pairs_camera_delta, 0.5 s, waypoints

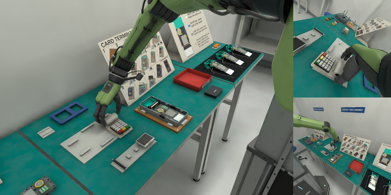R -144 73 910, -1 82 57, -63 43 -64, 71, tips 15 4 124, 23 90 125, 6 90 125, -10 40 66. Base. Camera 1443, 0 -82 -57

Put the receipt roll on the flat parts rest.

position x=+0 y=+7 z=+5 rotation rx=+0.0 ry=+0.0 rz=-0.1 grip=+1 thumb thumb_x=+0 thumb_y=+0 thumb_z=+0 index index_x=+0 index_y=+0 index_z=+0 middle middle_x=+0 middle_y=+0 middle_z=+0 ring ring_x=+0 ring_y=+0 ring_z=+0 | base forward=+0 left=+0 turn_left=+0.0
